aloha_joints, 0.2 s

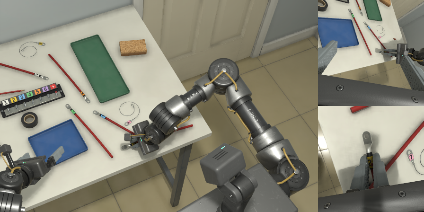R joints 102 7 -104 109 -67 -19 -75, 527 4 843, 42 20 -89, 91 -11 40, 9. L joints 92 75 -54 114 -65 22 -55, 515 339 1102, 52 -66 -54, -50 -75 43, 110. Torso joints 606. Base. Camera -233 498 2458, 44 -34 -83, -54 -84 6
[1.604, 1.302, -0.935, 1.990, -1.143, 0.390, -0.964, 1.00, 1.785, 0.117, -1.822, 1.911, -1.173, -0.340, -1.305, 0.08, 0.606, 0.000, 0.000, 0.000]

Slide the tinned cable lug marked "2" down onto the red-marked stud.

[1.604, 1.302, -0.935, 1.990, -1.143, 0.390, -0.964, 1.00, 1.839, 0.120, -1.779, 1.880, -1.205, -0.235, -1.297, 0.00, 0.606, 0.000, 0.000, 0.000]
